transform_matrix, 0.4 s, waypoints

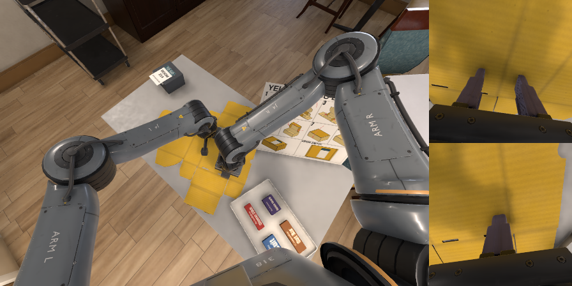R 324 -118 815, 0 0 -100, -66 -75 0, 0. L 508 -119 821, 23 -20 -95, 66 75 0, 50. Base. Head -20 69. Camera 213 -19 1507, 34 -13 -93, -35 -94 0
right matrix: 0.751 -0.660 0.004 0.324 -0.660 -0.751 -0.003 -0.118 0.005 0.000 -1.000 0.815; gripper: 0.000
left matrix: -0.717 0.659 0.228 0.508 0.627 0.752 -0.203 -0.119 -0.306 -0.002 -0.952 0.821; gripper: 0.050
base: 0.000 0.000 0.000
head: -0.356 1.201

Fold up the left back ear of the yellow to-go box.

right matrix: 0.740 -0.673 0.003 0.326 -0.673 -0.740 -0.004 -0.114 0.005 0.001 -1.000 0.812
left matrix: -0.705 0.672 0.225 0.510 0.640 0.740 -0.207 -0.118 -0.305 -0.002 -0.952 0.818
base: 0.000 0.000 -0.001
